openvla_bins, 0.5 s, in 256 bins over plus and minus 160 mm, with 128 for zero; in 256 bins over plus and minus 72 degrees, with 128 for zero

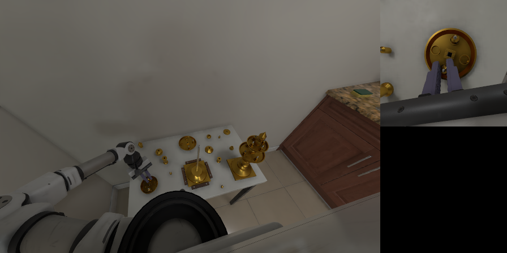R -229 288 697, 31 82 48, -70 54 -47, 12. Base. Head -14 48. Camera 741, 0 -67 -74

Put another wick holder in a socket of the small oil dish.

128 129 129 128 128 128 62 128 128 128 128 128
